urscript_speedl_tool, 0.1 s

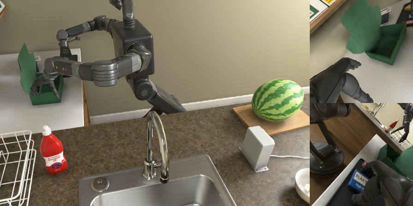R -574 882 1625, 0 100 -1, 36 -1 -93, 72, tips 15 3 125, 21 90 126, 4 91 125, -12 90 122, -28 92 108. L -538 756 1106, 0 100 0, 95 0 -32, 96, tips 15 12 123, 21 -105 124, 4 -107 126, -12 -107 121, -28 -104 103. Base. Camera 1740, 1 59 81, 100 -2 0

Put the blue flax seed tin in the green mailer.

speedl(in_tool([0.000, 0.000, 0.000, 0.00, 0.00, 0.00]), a=5) # right
rq_move(64) # right
set_thumb([0.000, 0.000, 0.000]) # right
set_index([0.000, 0.000, 0.000]) # right
set_middle([0.000, 0.000, 0.000]) # right
set_ring([0.000, -0.016, 0.000]) # right
set_little([0.000, -0.040, 0.005]) # right
speedl(in_tool([0.000, 0.000, 0.000, 0.00, 0.00, 0.00]), a=5) # left
rq_move(0) # left
set_thumb([0.000, 0.000, 0.000]) # left
set_index([0.000, 0.000, 0.000]) # left
set_middle([0.000, 0.000, 0.000]) # left
set_ring([0.000, 0.000, 0.000]) # left
set_little([0.000, 0.000, 0.000]) # left
set_base([0.000, 0.000, 0.00])
